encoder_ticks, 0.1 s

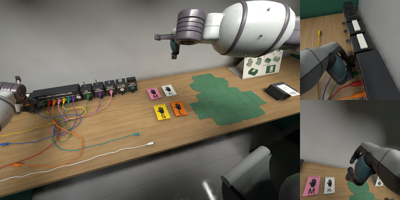R joints 128 76 -102 130 -142 88 -91, 661 -420 369, 29 -19 -94, 77 -53 35, 6, tips 24 40 133, 26 78 136, 9 54 93. L joints 85 33 -64 52 46 -70 114, 973 398 36, 34 -38 -86, -10 -92 37, 0, tips 25 -44 133, 27 -71 136, 9 -56 79. Torso joints 490. Base. Head -27 47. Camera 180 -36 655, 61 -31 -73, -45 -89 0
3503,2910,885,3522,432,3050,1009,6,24,40,133,26,78,136,9,54,93,3011,2429,1324,2635,2568,1255,3342,0,25,-44,133,27,-71,136,9,-56,79,490,0,0,2048,1741,2583

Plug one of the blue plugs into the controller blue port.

3502,2910,885,3521,432,3049,1009,6,23,39,133,26,77,136,9,54,93,3013,2424,1324,2625,2568,1257,3338,0,29,-70,117,33,-47,120,9,-55,80,490,0,0,2048,1742,2583
